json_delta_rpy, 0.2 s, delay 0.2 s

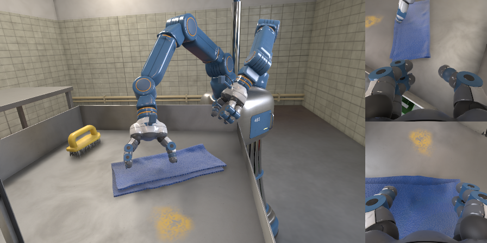R 323 -750 988, 57 -30 -76, -36 -93 10, 101, tips 0 -63 116, 15 61 118, -15 61 118. L 312 -458 1053, -17 -65 -74, -97 26 -1, 42, tips 0 33 116, 15 -32 117, -15 -32 117. Camera 812 -989 1275, -77 56 -32, 60 80 -4

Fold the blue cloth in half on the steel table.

{"right": {"position": {"x": -22.5, "y": 26.2, "z": -2.4}, "rotation": {"roll": 0.2, "pitch": -0.4, "yaw": 3.1}}}
